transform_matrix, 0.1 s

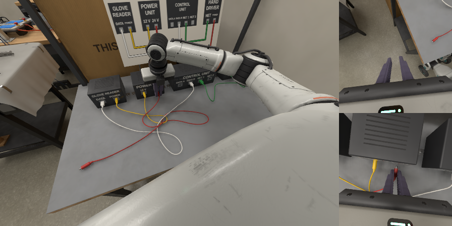R 557 -198 47, 26 -4 -97, -17 -99 0, 11. L 403 417 161, 25 -12 -96, -42 -91 0, 26. Base. Head -29 52. Camera 136 -36 451, 54 -29 -79, -48 -88 0
right matrix: 0.951 -0.172 0.257 0.557 -0.167 -0.985 -0.042 -0.198 0.261 -0.003 -0.965 0.047; gripper: 0.011
left matrix: 0.872 -0.423 0.247 0.403 -0.406 -0.906 -0.117 0.417 0.274 0.002 -0.962 0.161; gripper: 0.026
base: 0.000 0.000 0.000
head: -0.499 0.908

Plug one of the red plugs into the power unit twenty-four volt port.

right matrix: 0.950 -0.173 0.259 0.562 -0.167 -0.985 -0.042 -0.199 0.262 -0.003 -0.965 0.048; gripper: 0.000
left matrix: 0.872 -0.423 0.247 0.403 -0.406 -0.906 -0.118 0.417 0.274 0.002 -0.962 0.161
